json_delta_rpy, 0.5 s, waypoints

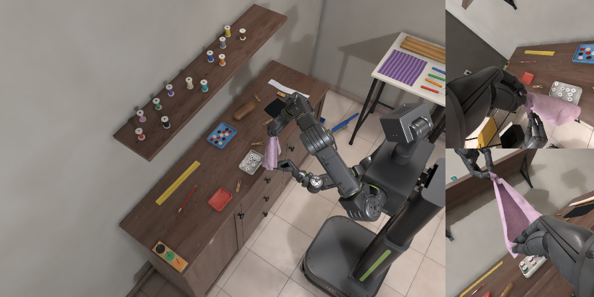R 503 94 371, 80 60 -7, 60 -77 23, 0, tips 12 35 105, 19 41 105, 4 40 107, -8 34 49, -18 33 44. L 555 39 545, 0 0 -100, -49 -87 0, 0, tips 14 -38 102, 20 -48 104, 5 -45 103, -9 -36 47, -18 -35 43. Base. Camera 82 909 1903, 38 -41 -83, -80 -60 -7

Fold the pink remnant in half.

{"right": {"position": {"x": 4.2, "y": 24.9, "z": 8.7}, "rotation": {"roll": -1.7, "pitch": -0.1, "yaw": -1.8}, "thumb": {"thumb_x": 2.9, "thumb_y": 18.8, "thumb_z": -6.9}, "index": {"index_x": -1.3, "index_y": -7.4, "index_z": -2.8}, "middle": {"middle_x": -0.2, "middle_y": -9.1, "middle_z": -5.0}, "ring": {"ring_x": 0.0, "ring_y": 1.2, "ring_z": -1.2}, "little": {"little_x": -0.1, "little_y": 1.6, "little_z": -1.1}}, "left": {"position": {"x": -0.4, "y": -0.3, "z": 0.5}, "rotation": {"roll": 0.0, "pitch": 0.1, "yaw": 10.8}, "thumb": {"thumb_x": 0.6, "thumb_y": -6.1, "thumb_z": -2.5}, "index": {"index_x": -1.4, "index_y": 5.1, "index_z": -2.1}, "middle": {"middle_x": -0.1, "middle_y": 2.4, "middle_z": -1.2}, "ring": {"ring_x": 0.0, "ring_y": 0.0, "ring_z": 0.1}, "little": {"little_x": 0.6, "little_y": 0.8, "little_z": -0.1}}, "base": {"forward": -0.2, "left": 0.0, "turn_left": 0.0}}
